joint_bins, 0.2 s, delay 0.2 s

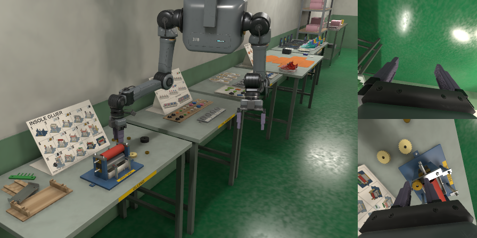R joints 1 0 24 88 -12 -89 21, 408 -392 153, 0 0 -100, 54 84 0, 36. L joints -11 6 0 126 1 -95 -1, 417 279 328, 34 8 -94, 2 100 9, 94. Torso joints 714. Base. Camera 1787 349 908, -89 -26 -38, -29 96 2

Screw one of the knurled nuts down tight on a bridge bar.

132 132 135 123 80 129 89 97 128 128 128 128 128 128 128 255 127 128 128 128
